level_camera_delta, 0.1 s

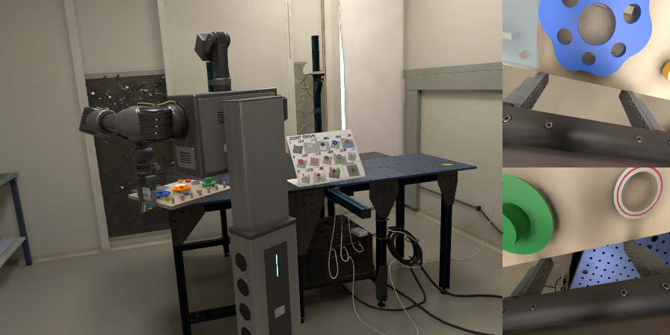R -228 478 1976, 2 100 1, -70 1 71, 101. L -493 479 1717, -2 100 -2, 70 0 -71, 102. Base. Camera 574, -1 20 98, 100 7 0

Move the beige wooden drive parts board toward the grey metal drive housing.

R485493486496500505501 L515492513505499496500 B502500497
